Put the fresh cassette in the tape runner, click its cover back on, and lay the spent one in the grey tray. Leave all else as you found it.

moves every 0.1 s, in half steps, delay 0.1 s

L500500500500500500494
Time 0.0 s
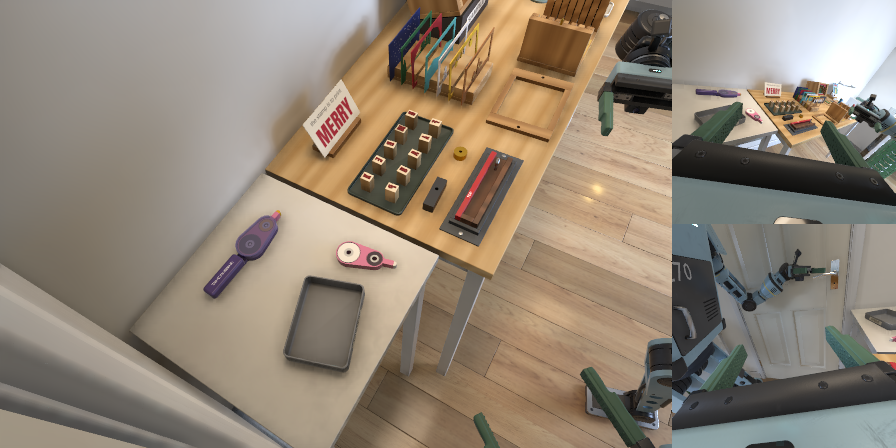C558 R606646371474507404404496526110e695649408 L537629277468507595594487532110e620659200

R491500495500498497500 L498500510498500501500
R477502488501496494492 L493498523495498504478
R456504474504492489500 L484496547489496506500
R434502461510488484494 L477494570485494510481
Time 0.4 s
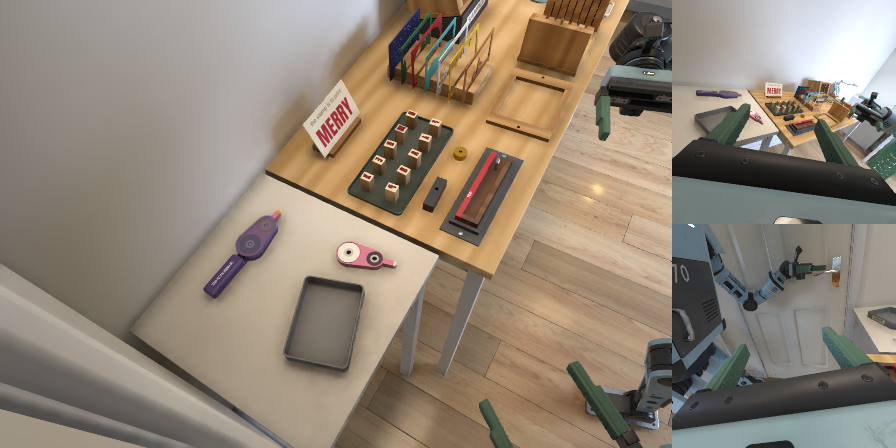C558 R602646369476508403403499524102e692649409 L536629280467509594594490534088e619658201

R420500452516486479500 L470492587482494512500
R413500450521486475493 L469492595477494513479
R408496451528490474500 L469492598477494513500
R405492456537494475492 L470492599477494513478
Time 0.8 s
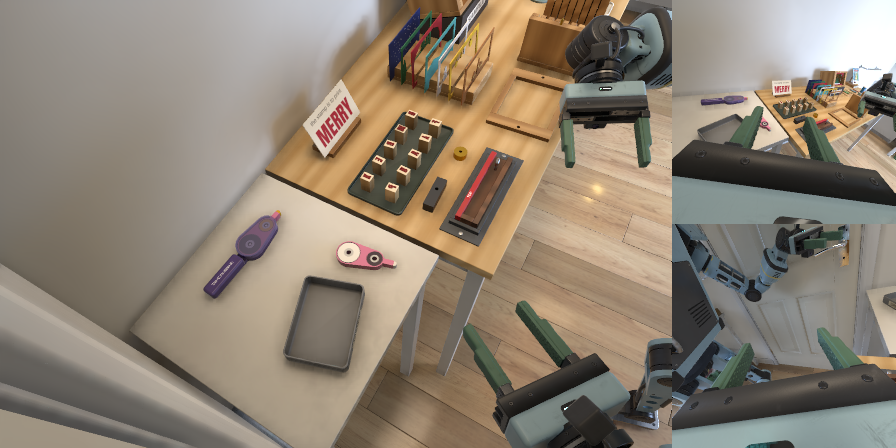C558 R585646359490524403402513514089e669647413 L530627299462519591592504538053e608656210

R404486468545500476500e369454491 L470492599475494513500
R400482481553506477493e371440487 L469490601475494513478
R403476502557514482500e385428488 L469490598476496512500
R408470523558522486496 L469492598476496512479
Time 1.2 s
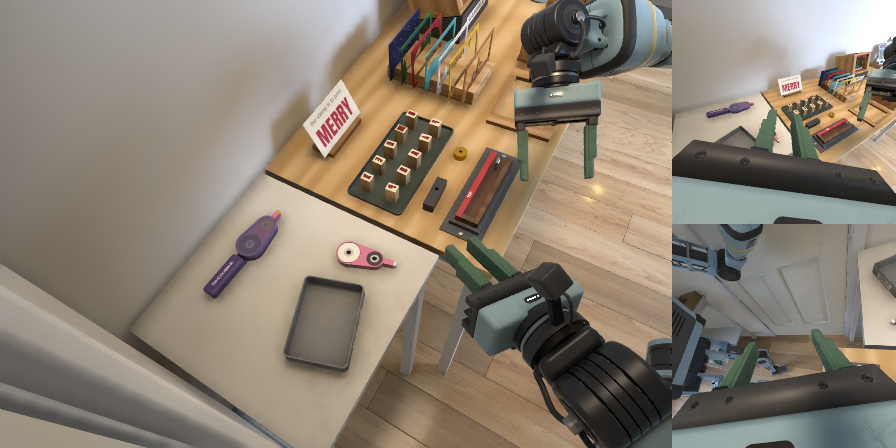C558 R563643353497557418405524521074e641637411 L523625321456530585590520539017e596650226

R415460544556530490500 L472492598475496513500
R422452559554534497500 L473492600475498513500
R431446567550536501500 L472492595476498512500
R442444571542534504500 L473492590476498509500
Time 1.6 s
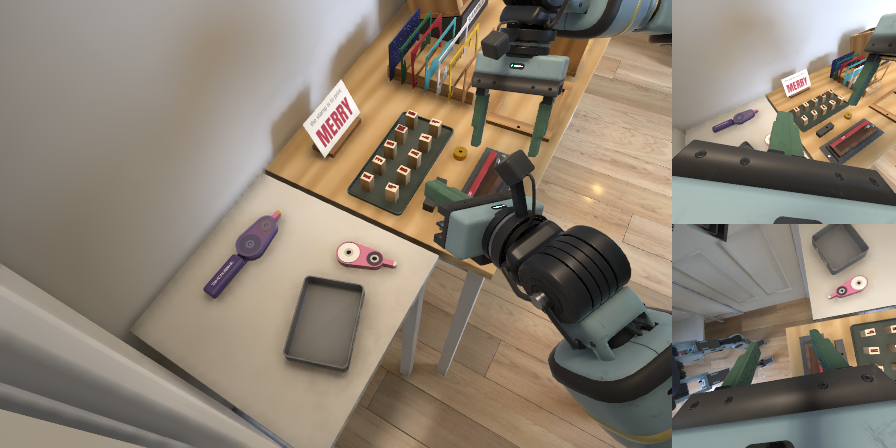C558 R545634364486585450414515549070e622620410 L517623342451540578586535536000e587640245

R457450561532528505500 L480494573481498508500
R473464543521520504500 L486496550487500506500
R486480521513512503500 L493500526
R494492508 L496498508497498500500
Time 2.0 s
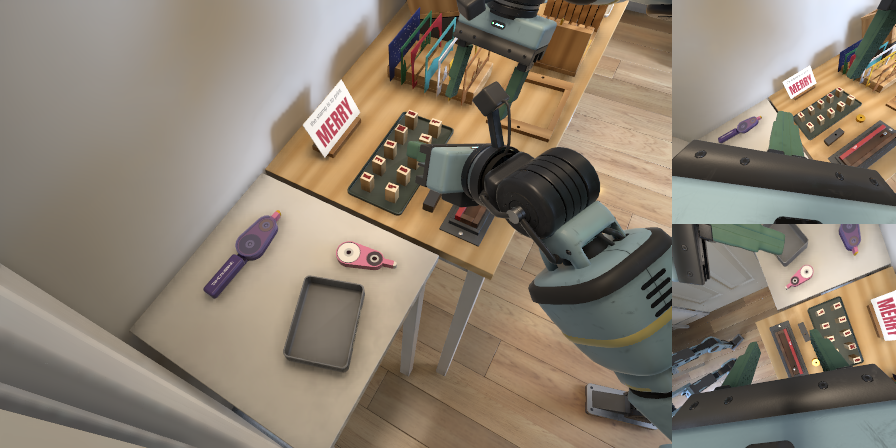C558 R537625375477593472425501566070e617607409 L512622356448547572584544532000e584628260

R498498501
L500500500500500500500
hold
hold
R500508500 L500510500e496504495
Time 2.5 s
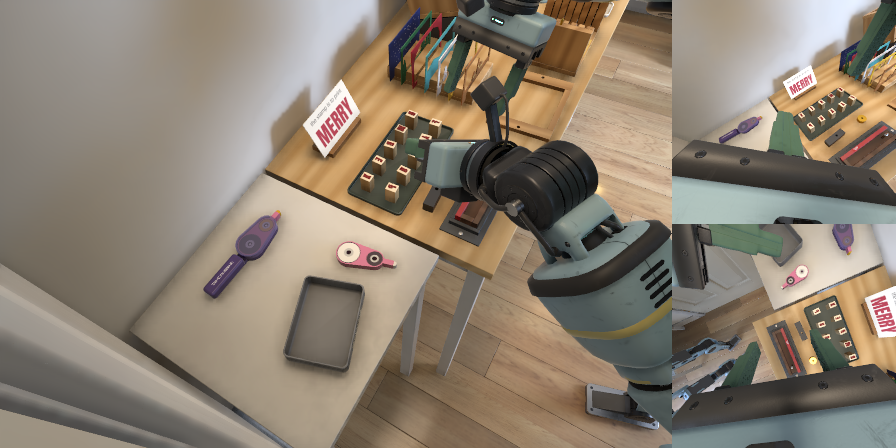C558 R537624376476593474426500567070e616606409 L512622357448547571584544532000e583627262

R500524500499500498500e498518507 L500526500499500498500e493520495
R500542500e495534512 L498542501e489542499
R500550500500500497500e491544518 L498550501500500497500e487560500
R500550500e491548518 L500550500e488566502
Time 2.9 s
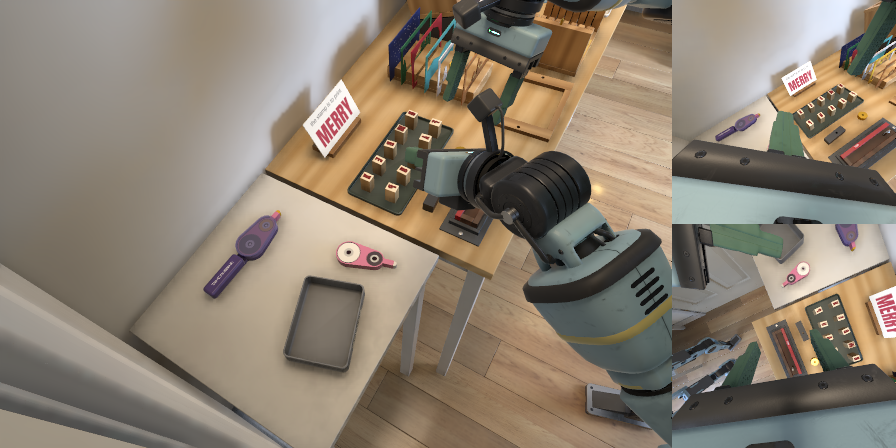C558 R537630376477594473426501567070e616611411 L512628357448548571584543532000e582632261

R500546500e494550515 L500546500e491564502
R500542500e496546514 L500540500e491558502
R500538500e495544512 L500536500e491554502
R500538500e495544509 L500536500e491552502
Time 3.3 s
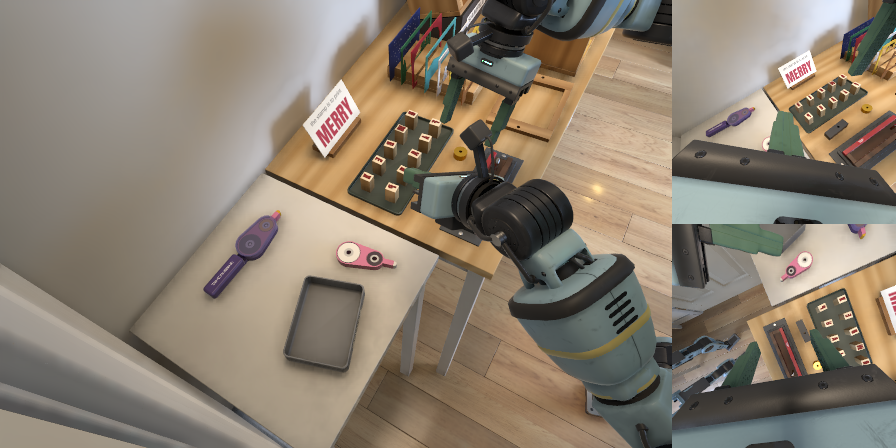C558 R537641376478594474426501567070e615621414 L512639357449548571585542532000e580646261

R500536500e494544508 L500536500e491550502
R500536500e495542507 L500536500e491548502
R500534500e495542507 L500534500e494546502
R500534500e498540507 L500534500500500503500e494544502
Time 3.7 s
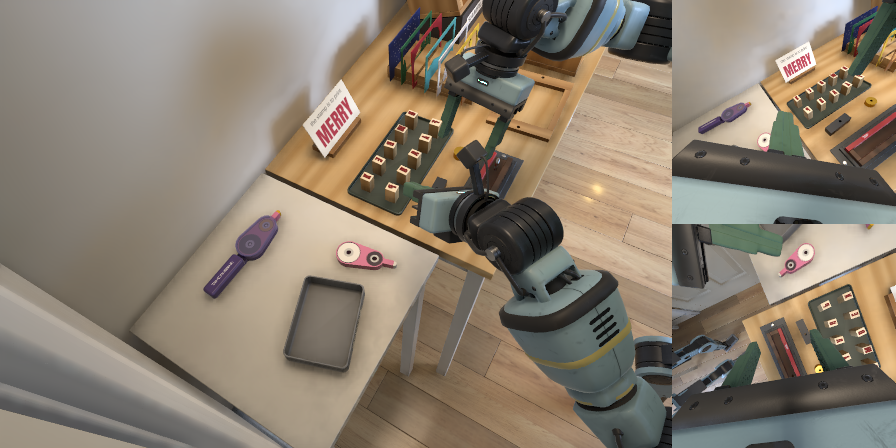C558 R537649376478594473426501567070e613631416 L512647357449548571585543532000e578657261

R500536500498500501500e498540507 L500536500e496544501
R500536500e498538507 L498534501e496542501
R500534500501500502500e498536507 L498534501e494542502
R500534500e497538505 L500532500e494542502
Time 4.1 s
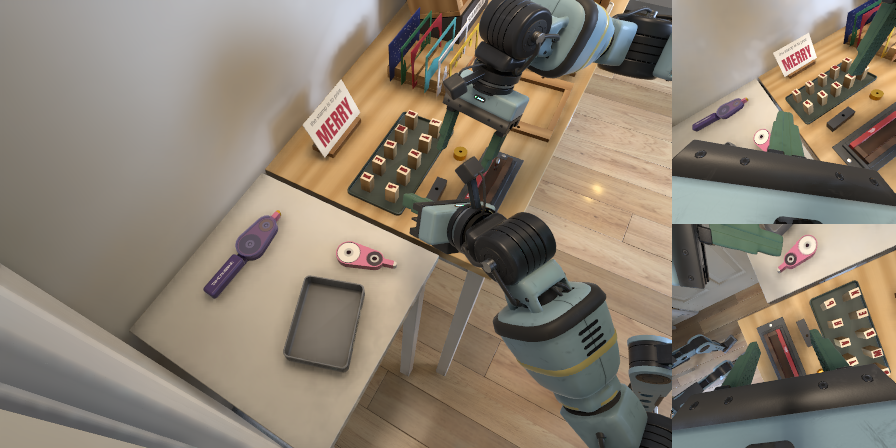C558 R537657376477593473426501567070e613640417 L512655357448548571584544532000e577666262

R500528500e495536504 L500526500e494540502
R500516500e498522504 L500516500501500502500e496528501
L500504500
hold
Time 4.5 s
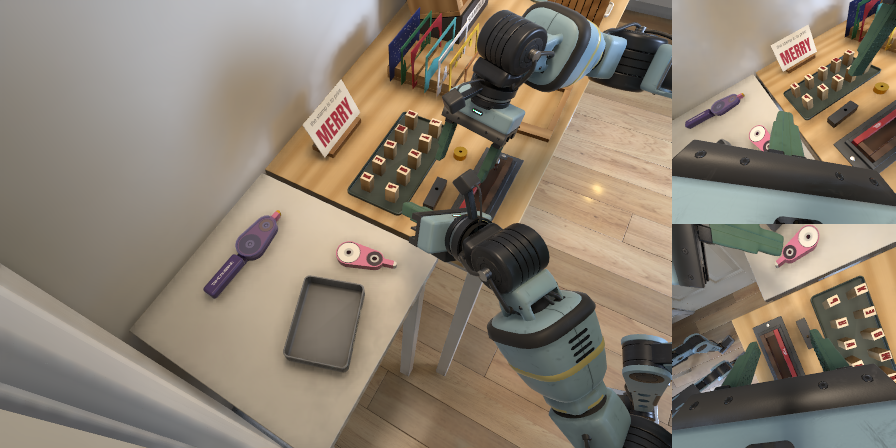C558 R537663376477594474426500567070e612646418 L512661357448547571584544532000e576674262

R502502499500500500500
hold
hold
hold
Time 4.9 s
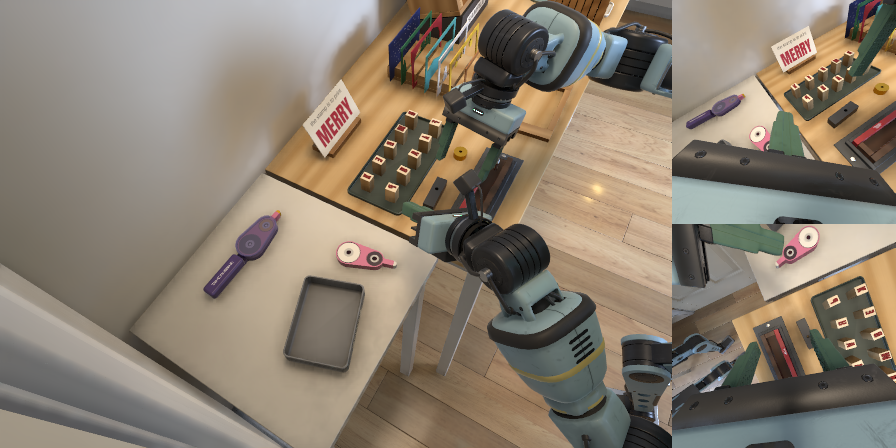C558 R537663376476593474426500567070e612646418 L512660357448547571584544532000e576674262

Re505486509
R499502498e510472515
Re511466517
Re510466515
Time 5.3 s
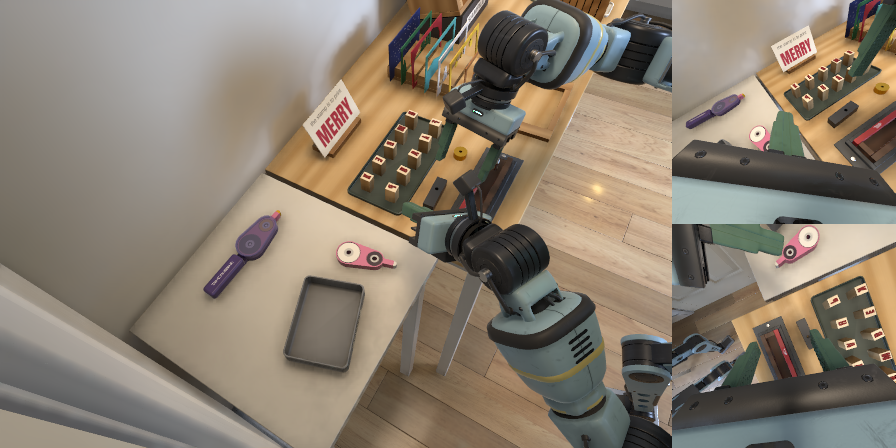C558 R537663376476594474426500567070e613643420 L512660357448547571584544532000e576675262

Re511470514
hold
hold
hold
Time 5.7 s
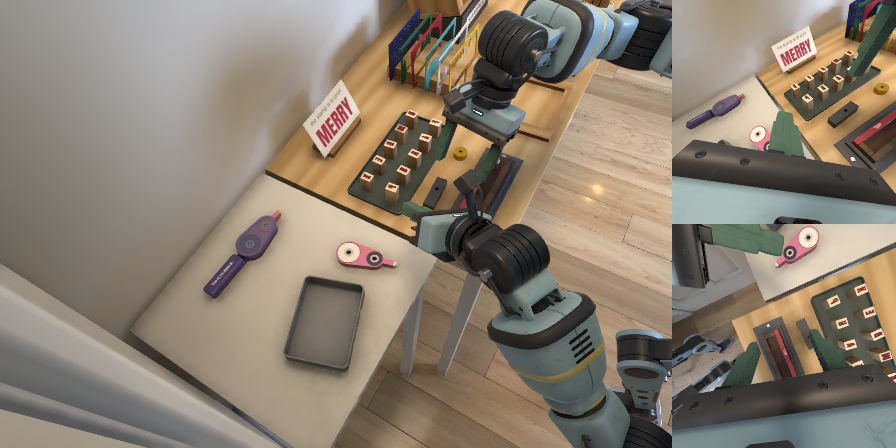C558 R537663376476594474426500567070e615637422 L512660357448547571584544532000e576674262

hold
hold
B505500501
B516500504
B529501508
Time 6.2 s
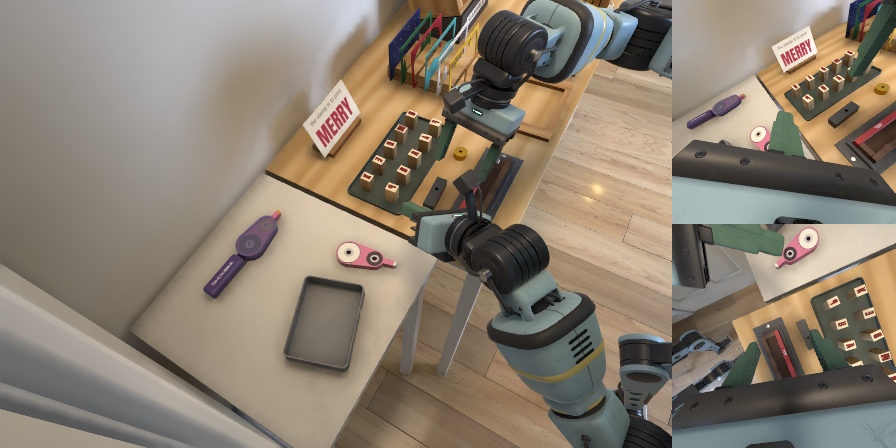C558 R536662376476593474426500567070e614637423 L511660356448547571584544532000e576675262

B542502512
B552502515
B558502516
B561502517
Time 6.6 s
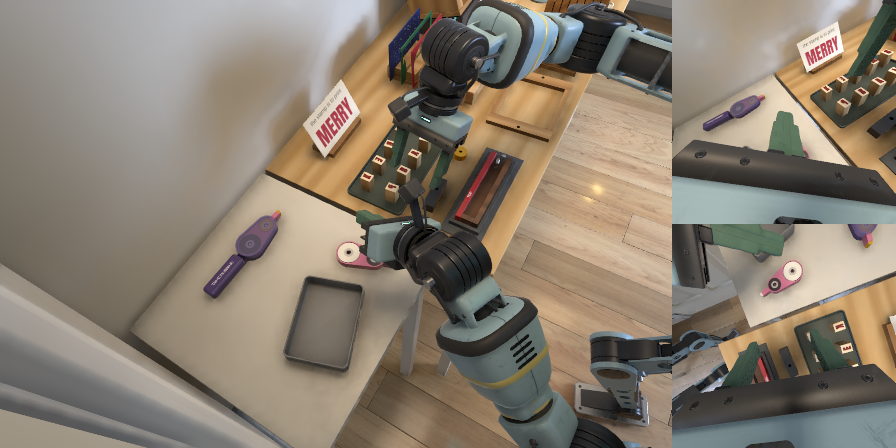C558 R513663373477593473423500564070e593637423 L489660353445547569582544536000e560675262

B562502517
B560502516
B554502515
B546502513
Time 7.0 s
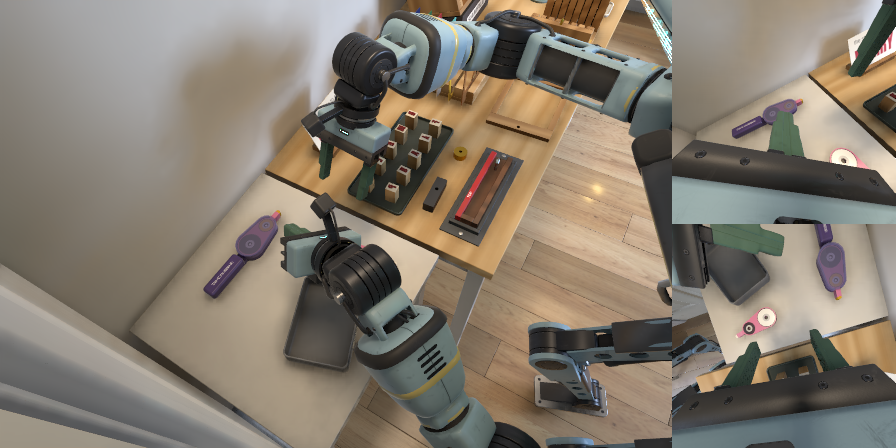C558 R482663370479594472420500560070e560637423 L460661349442547566581544540000e535674261

B536502510
B524501507
B510500503
hold
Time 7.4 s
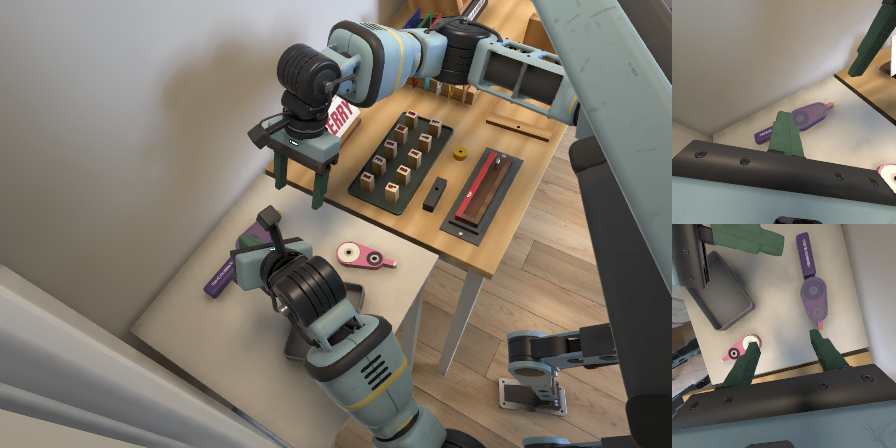C558 R466663367480594471418500558070e539637422 L444661345440547565580544542000e520674259

hold
hold
hold
hold
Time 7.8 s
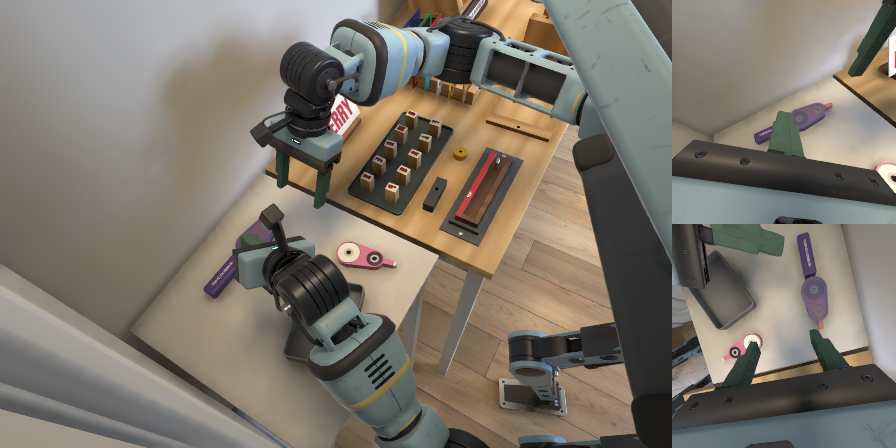C558 R467663367479593471418500558070e539637423 L445660345440547565579544542000e520675259

hold
hold
hold
R487506497 L494506502
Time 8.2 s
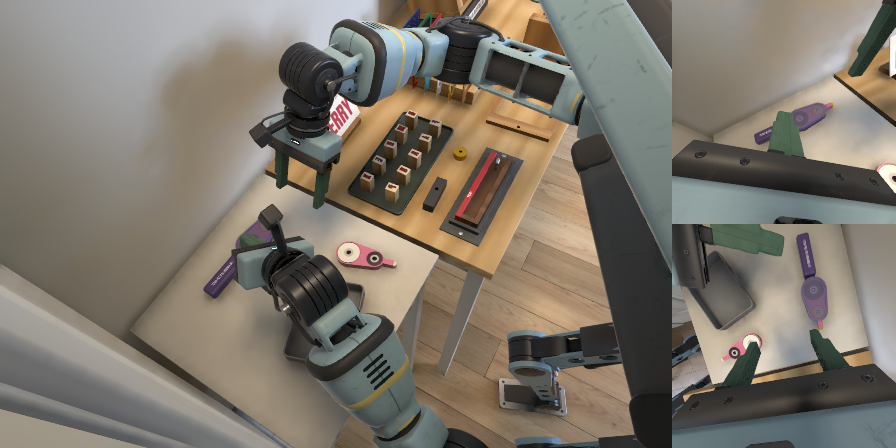C558 R467663367479593471418500558070e539637423 L445660345440547565579544542000e520675259

R475514495 L485512504
R457528491 L474520509
R440540490 L465530511
R427550487 L459542513
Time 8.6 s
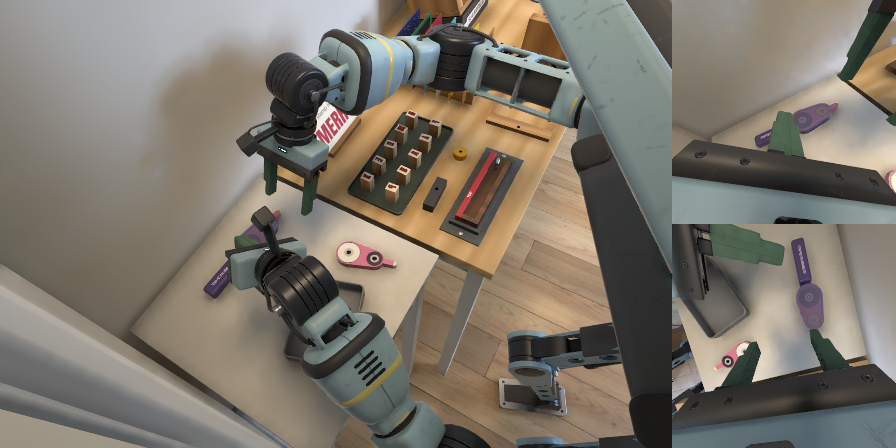C558 R460667366480594471418500558070e536638419 L441664347440547565579544542000e519674260

R423554485 L457550514
R429554486 L462548513
R437550489 L469540510
R454536491 L481528508
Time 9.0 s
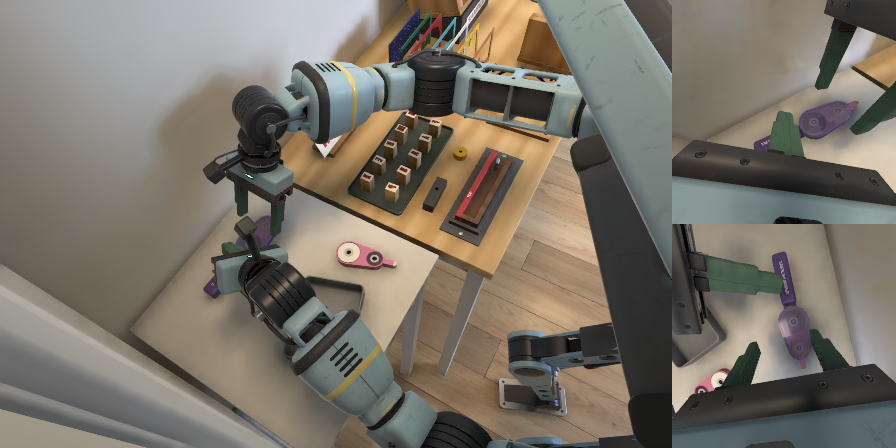C558 R445679363480594471418501558070e527641407 L432674349440547565579544542000e519671264

R469524494 L488520504
R486512499 L494510502
hold
L500500500
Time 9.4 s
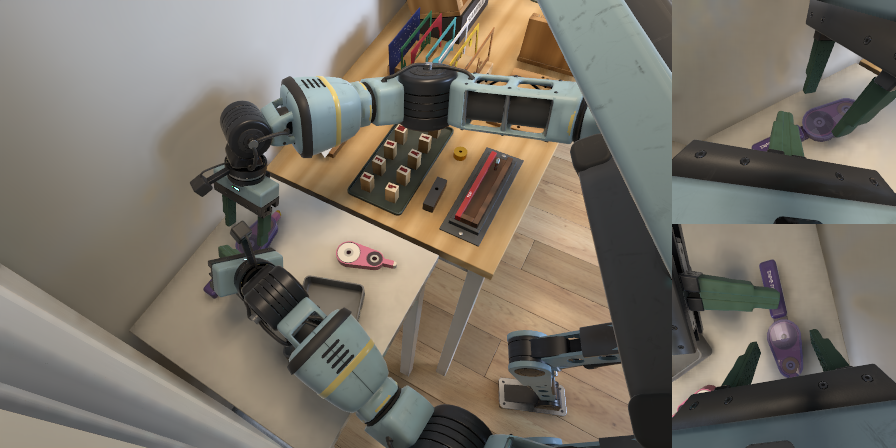C558 R439683362480594471418500558070e523641400 L429677350440547565579544542000e519669266

R500500500
R500502500 L499502498
R503508503 L499512498500502500500
R507518505498498501500 L500526500
R505530503 L500534500e501506494
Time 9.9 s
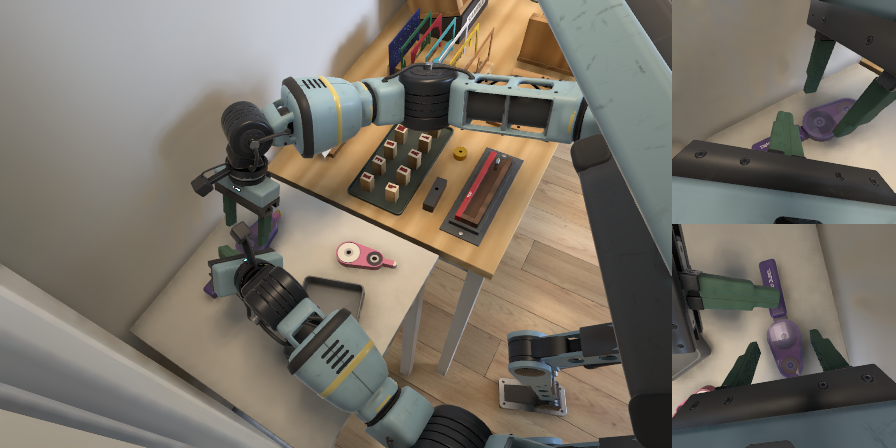C558 R439684362480594471418500558070e524642400 L429678350440547565580544542000e519670266

R501538502 L500534500
R500536500 L499530498
R499526498 L500526500
R500512500 L500526500
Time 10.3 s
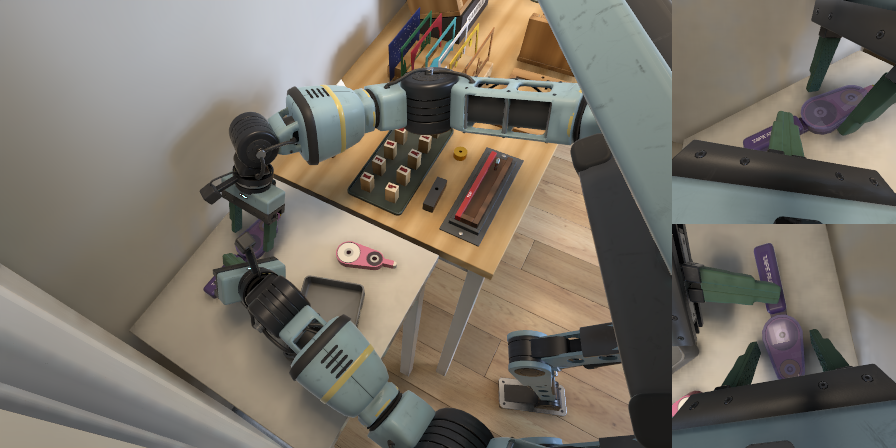C558 R440691362479593470418500557070e525646401 L429685350440546565580544542000e520671265

L500534500
L500536500
hold
R496504501500500500471
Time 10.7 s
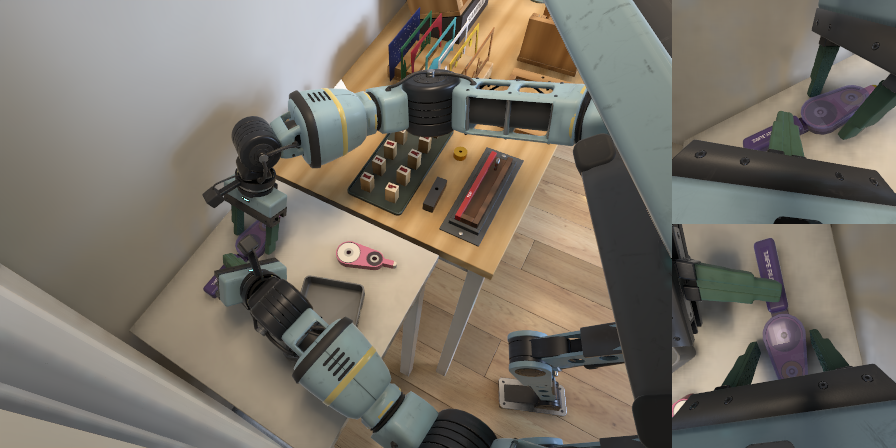C558 R440692362479593470418500557070e525646401 L429685350439544566578545542000e520672265

hold
hold
hold
R500500500
